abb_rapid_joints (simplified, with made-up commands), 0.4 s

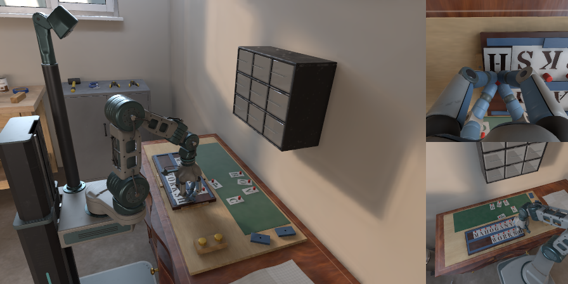R joints 60 -80 -5 135 1 48 -25, 390 -58 56, 3 0 -100, 72 70 2, 7, tips 0 -12 157, 13 0 158, 0 14 157, -12 0 158. Torso joints 510. Base. Camera 91 -989 775, 36 83 -43, 93 -37 4
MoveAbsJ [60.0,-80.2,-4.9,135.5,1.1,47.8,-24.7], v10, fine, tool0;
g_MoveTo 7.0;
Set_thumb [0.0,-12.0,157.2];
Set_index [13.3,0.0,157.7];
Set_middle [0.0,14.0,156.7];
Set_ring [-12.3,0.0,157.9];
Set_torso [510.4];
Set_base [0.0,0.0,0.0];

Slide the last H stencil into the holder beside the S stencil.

MoveAbsJ [60.4,-80.2,-4.8,136.5,0.4,46.6,-24.7], v20, fine, tool0;
g_MoveTo 0.0;
Set_thumb [0.0,-4.5,153.6];
Set_index [0.7,0.0,151.2];
Set_middle [0.0,4.3,151.5];
Set_ring [1.5,0.0,150.8];
